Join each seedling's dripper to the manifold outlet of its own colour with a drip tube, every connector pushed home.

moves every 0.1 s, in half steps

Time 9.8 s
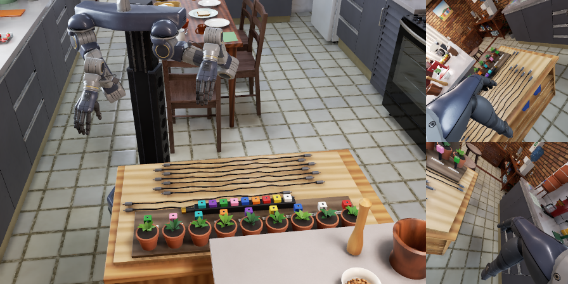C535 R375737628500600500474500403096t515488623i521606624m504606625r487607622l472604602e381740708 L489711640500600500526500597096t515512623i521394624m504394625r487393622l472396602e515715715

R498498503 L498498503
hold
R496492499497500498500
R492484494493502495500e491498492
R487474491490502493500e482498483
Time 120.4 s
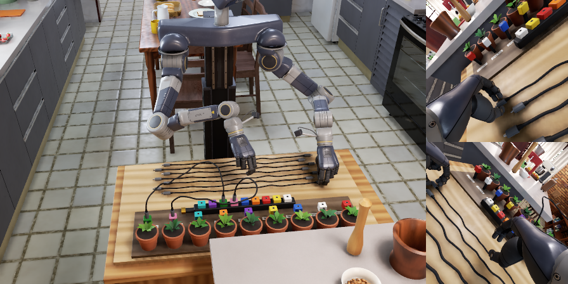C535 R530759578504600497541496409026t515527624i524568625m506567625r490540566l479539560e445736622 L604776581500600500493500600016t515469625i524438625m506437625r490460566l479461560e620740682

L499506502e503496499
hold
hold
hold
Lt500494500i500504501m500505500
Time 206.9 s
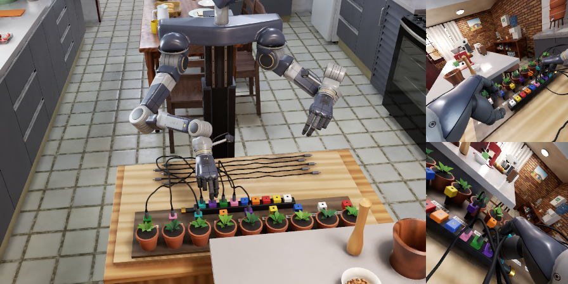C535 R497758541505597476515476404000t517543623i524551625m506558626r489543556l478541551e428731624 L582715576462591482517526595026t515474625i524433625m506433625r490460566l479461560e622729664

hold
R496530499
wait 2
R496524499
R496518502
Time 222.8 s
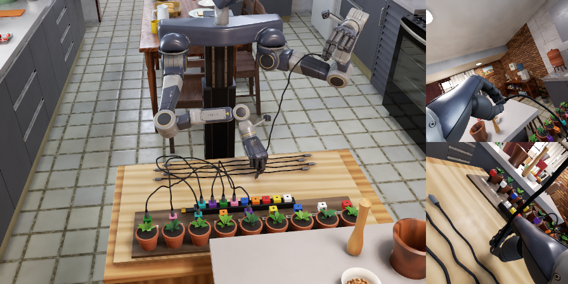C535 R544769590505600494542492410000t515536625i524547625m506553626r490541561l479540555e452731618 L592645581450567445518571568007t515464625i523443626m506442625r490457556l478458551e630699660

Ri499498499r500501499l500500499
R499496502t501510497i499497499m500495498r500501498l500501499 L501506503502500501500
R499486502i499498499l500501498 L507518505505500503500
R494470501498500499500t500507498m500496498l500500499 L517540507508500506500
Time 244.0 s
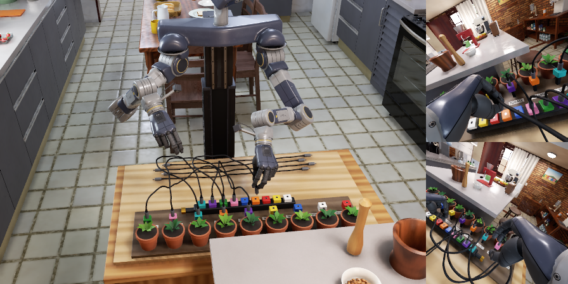C535 R465716555533594487529477407026t515527624i523568625m506568625r490540566l479539559e407722634 L536749543477594474474520594000t515461624i523452625m506444626r490457558l478459552e588738637

R437492571498486484500t500499500r500500501e472540563 L501514503502496501500
R454494553499490487500 L501510503
R472496534500494493500 L502506501
R489498517
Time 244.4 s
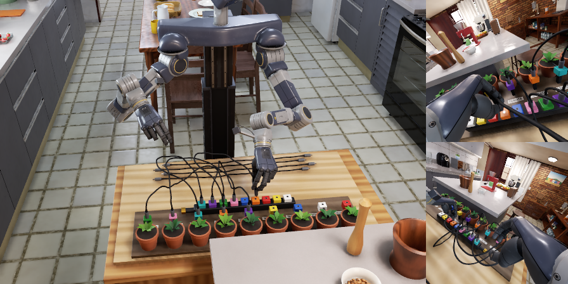C535 R456714565540591488532474409026t515526624i523567625m506567625r490540566l479539559e402728645 L535751543477594474472519594000t515461624i523452625m506444626r490457558l478459552e588738638

R501500506501498498500 L503500502
R503500502
hold
hold
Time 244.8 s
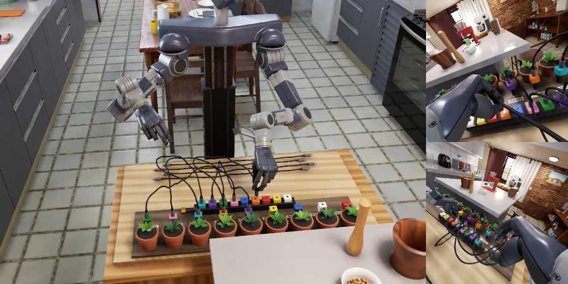C535 R457715565541591489533474409026t515526624i523567625m506567625r490540566l479539559e402729646 L536752543477594474472519594000t515461624i523452625m506444626r490457558l478459552e588739638

R501498503
L503498502
L506498502
hold
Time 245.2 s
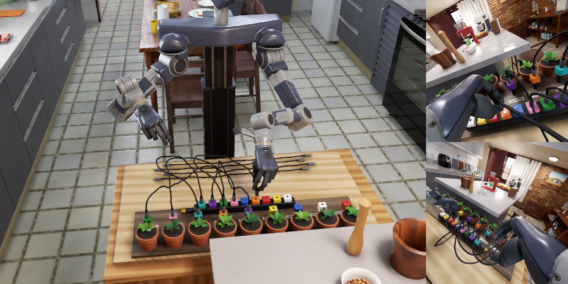C535 R457715565541591489533474409026t515526624i523567625m506567625r490540566l479539559e402729646 L536751543477594474472519594000t515461624i523452625m506444626r490457558l478459552e588739638

hold
hold
L498500503502498501500
L496502502
L496502502501500503500
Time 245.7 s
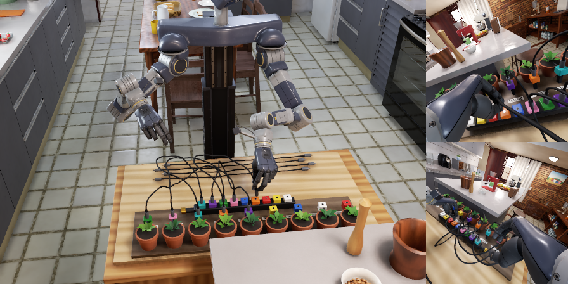C535 R457715565541591489533474409026t515526624i523567625m506567625r490540566l479539559e402729646 L536752544477594475472518594000t515461624i523452625m506444626r490457558l478459552e587739638

L497504505502500504500
L498504503
L501504503
L501504503
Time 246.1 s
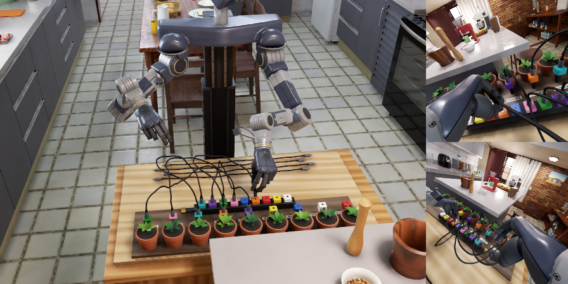C535 R457715565541591489533474409026t515526624i523567625m506567625r490540566l479539559e402729646 L535753544476594476471517594000t515461624i523452625m506444626r490457558l478459552e587739638

L501506503
L501506503
L503506502
L503506502
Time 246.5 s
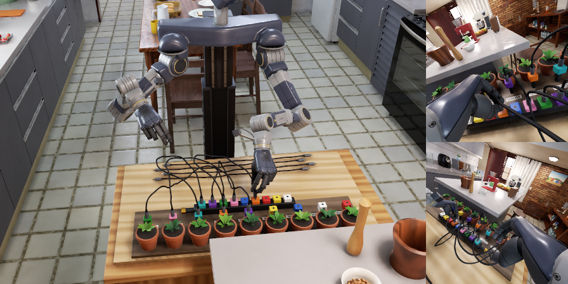C535 R457715565541591489533474409026t515526624i523567625m506567625r490540566l479539559e402729646 L535754544476594476471517594000t515461624i523452625m506444626r490457558l478459552e587740638

L501508503
hold
L501506503501500498500
L502508501502500489500
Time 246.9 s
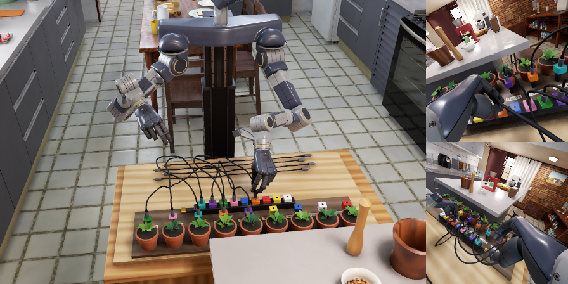C535 R457714566541591489533474409026t515526624i523567625m506567625r490540566l479539559e402729646 L535754544476594475471517594000t515461624i523452625m506444626r490457558l478459552e587740639

L501508503502500479500
L501510503502500475500
L501510503504500473500
L501512503504500473500
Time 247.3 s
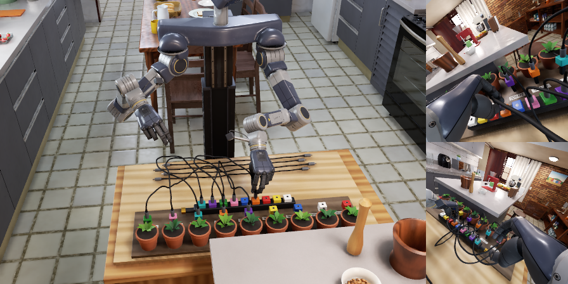C535 R457715565541591489533474409026t515526624i523567625m506567625r490540566l479539559e402729646 L535755544492597476475521594000t515460624i523451625m506444626r490457558l478459552e585737635

L502512504502500475500
L503510502504500483500
hold
L503508502501500498500
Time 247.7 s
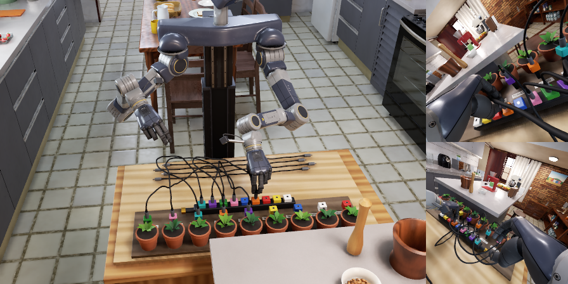C535 R456715566541591489533474409026t515526624i523567625m506567625r490540566l479539559e402729646 L535755544503597478478523595000t515459624i523451625m506444626r490457558l478459552e583735633

hold
hold
hold
hold
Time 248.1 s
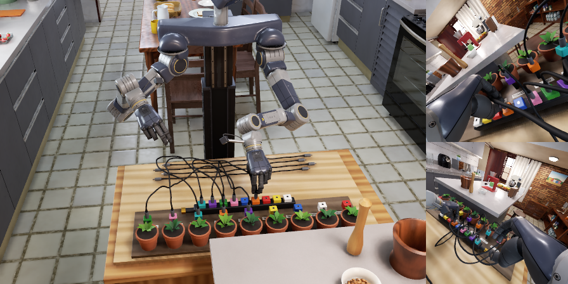C535 R456714566541591489533474409026t515526624i523567625m506567625r490540566l479539559e402729645 L535755544503597477478523595000t515459624i523451625m506444626r490457558l478459552e583735633

hold
hold
hold
L503510502t500492498i499504499m500507497
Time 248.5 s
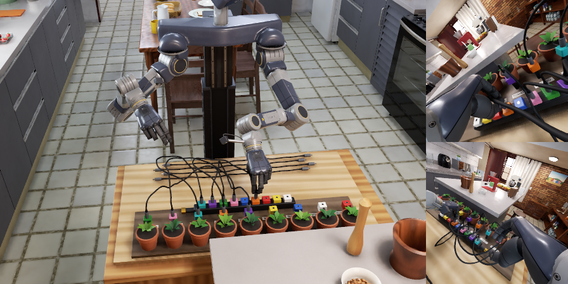C535 R456714566541591489533474409026t515526624i523567625m506567625r490540566l479539559e402729645 L535755544503597477478523595000t515459624i523451625m506444626r490457558l478459552e583735633

L505512503r500500499l500500499
L505518503t500491497
L505524503r500499499
L503530502r500499499
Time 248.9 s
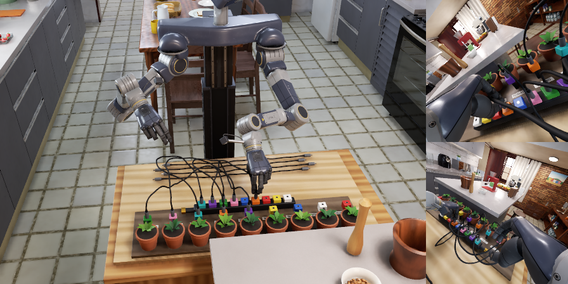C535 R456714566541591489533474409026t515526624i523567625m506567625r490540566l479539559e402729645 L535756544503597477478524595000t516458624i524451625m506443626r490457557l478459551e583735633

L503536502e502506504
L503538502
L506532502
hold
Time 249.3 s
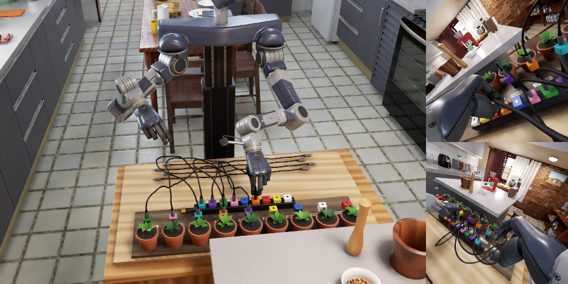C535 R456714566541591489533474409026t515526624i523567625m506567625r490540566l479539559e402729645 L535757544503597476478524594000t516458623i524451625m506442626r490457556l478459551e583735634

hold
L506528502
L506522502
L505512503503500499500
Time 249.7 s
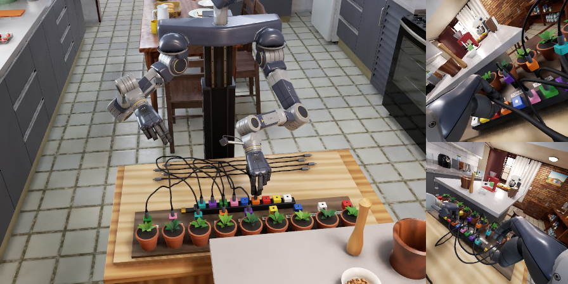C535 R456715566541591489533474409026t515526624i523567625m506567625r490540566l479539559e402729645 L535757544503597476478524595000t516458623i524451625m506442626r490457556l478459551e583735633

L505502503500500500500
L505496503t500496499i499502499m500507497r500501501l501500501
L504494505t500501500i500495500m500503498r500501504l501502503
L505492506t499510501i501488501m500495499r500502505l501502507
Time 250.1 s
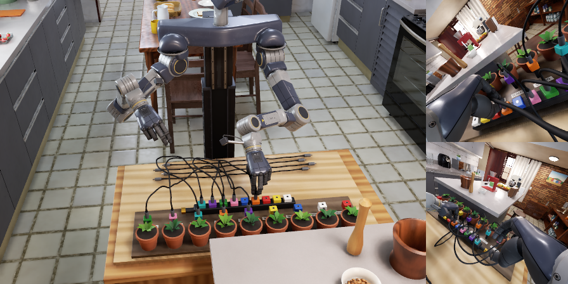C535 R457715565541591489533474409026t515526624i523567625m506567625r490540566l479539559e402729645 L535757544503597476478524595000t516460624i523450626m507442626r490458559l479460553e584736634

L510492507t499504501i501492500m499500499r500502508
L517488507t499512500i501485498m499492499
L524482507t500503500i500491498m500499500r500501503l500500502
L525466505504500501500t500508500i499487498m500492500r500500501
